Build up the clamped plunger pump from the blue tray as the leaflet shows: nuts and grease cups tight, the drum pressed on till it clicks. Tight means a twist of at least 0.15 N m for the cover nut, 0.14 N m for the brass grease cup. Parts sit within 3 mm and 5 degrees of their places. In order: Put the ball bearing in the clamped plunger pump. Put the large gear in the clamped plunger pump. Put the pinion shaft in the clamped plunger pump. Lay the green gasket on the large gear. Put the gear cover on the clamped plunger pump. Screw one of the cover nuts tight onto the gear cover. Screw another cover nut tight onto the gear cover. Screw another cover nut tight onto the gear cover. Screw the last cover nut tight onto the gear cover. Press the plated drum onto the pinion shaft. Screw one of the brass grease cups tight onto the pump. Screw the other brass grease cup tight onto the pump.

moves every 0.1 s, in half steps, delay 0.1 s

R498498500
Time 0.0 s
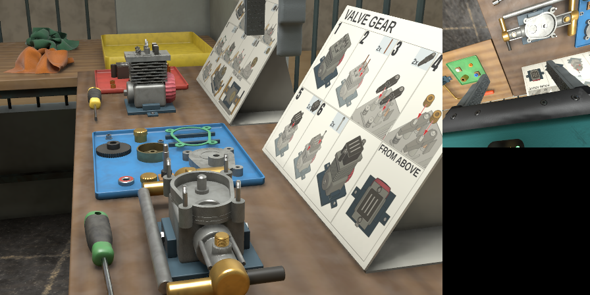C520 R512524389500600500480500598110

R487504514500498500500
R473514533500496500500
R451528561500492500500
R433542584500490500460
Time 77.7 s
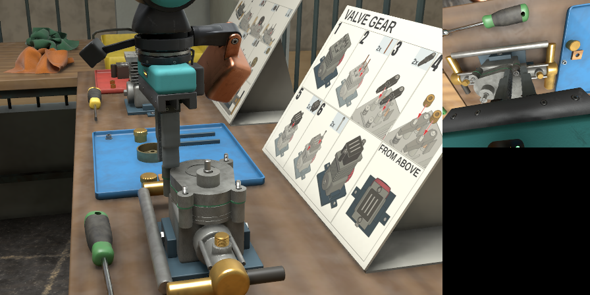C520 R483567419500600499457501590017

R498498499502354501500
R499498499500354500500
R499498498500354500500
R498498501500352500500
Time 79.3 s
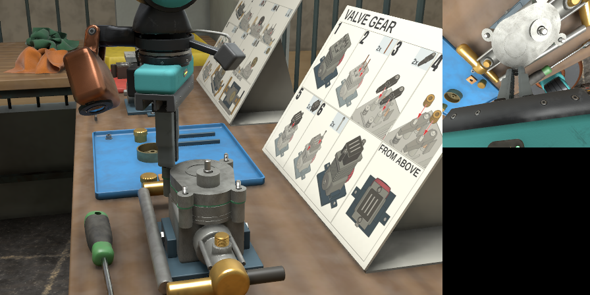C520 R483567419500600500485500401010

R498498500500500500496
R498498500500520498500
R498498500500564498500
R498498500500606498500
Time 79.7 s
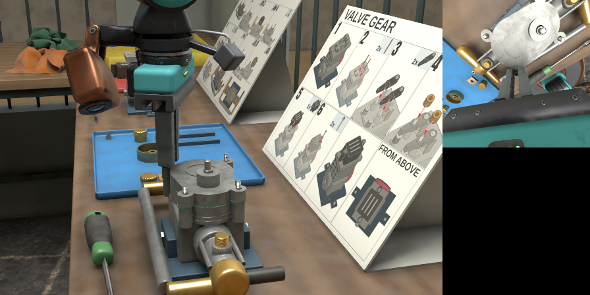C520 R483567419500600500480500402010

R498498501502634499500
R497498499502642499500
R497498500502646499500
R499498499501646499500
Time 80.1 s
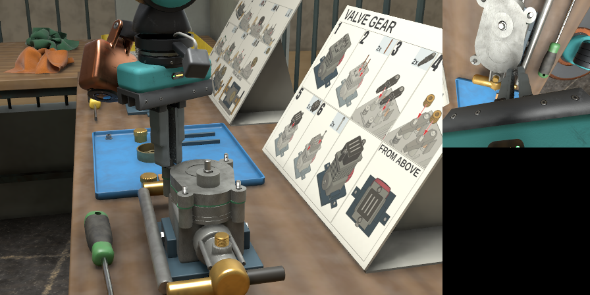C520 R483567419500600499420500440010

R498498499500646500500
R498498499500646500500
R498498500500646500500
R498498500500646498500
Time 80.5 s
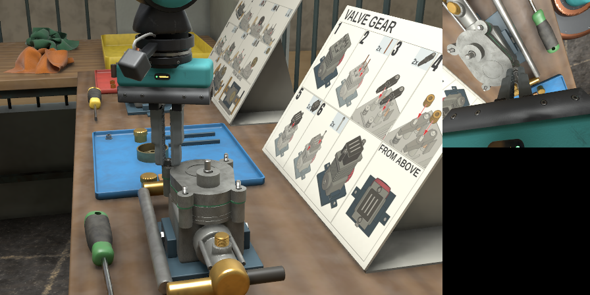C520 R483568419499600499402500518010

R498498501501646498500
R497498499501646497500
R499498498502648499500
R498498499500648500500
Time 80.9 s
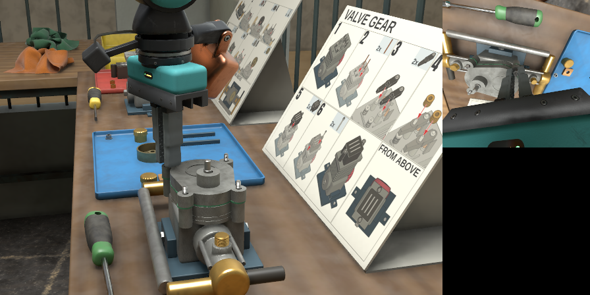C520 R483568419500600500447500585010

R498498499500646500500
R498498500498646500500
R498498500498646500500
R498498500498646500500
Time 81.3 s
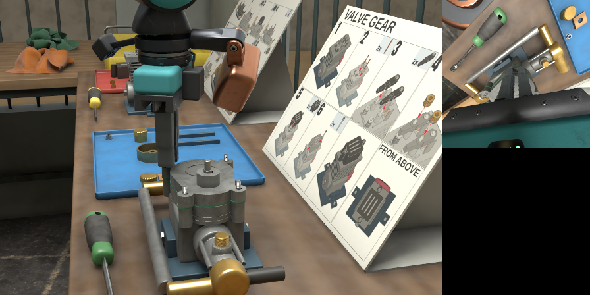C520 R483568419500600500517500599010

R497498499500646500500
R497498499500638500500
R499498499500624500500
R498498499500604500500
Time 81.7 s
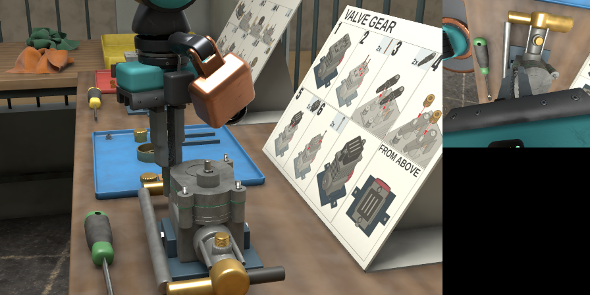C520 R483568419500600500588500547010

R498498499500590500500
R498498499500578500500
R498498500500568502500
R498498500500554502500
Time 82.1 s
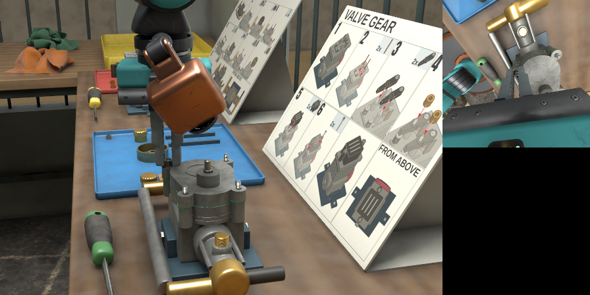C520 R483568419500600500600500499010

R498498500500534500500
hold
hold
hold
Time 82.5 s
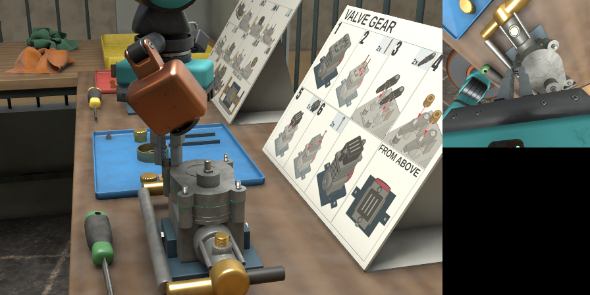C520 R483568419500600500598500480011

hold
R498498498500500500510
R498498498500500500507
hold
hold
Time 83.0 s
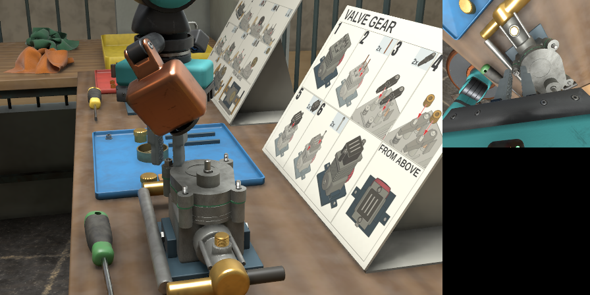C520 R483568419500600500598500480018

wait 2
R497474513500494500500
R494454530500482500504
R489458568500460500500
R485482600500438500500
R481510627500424500500
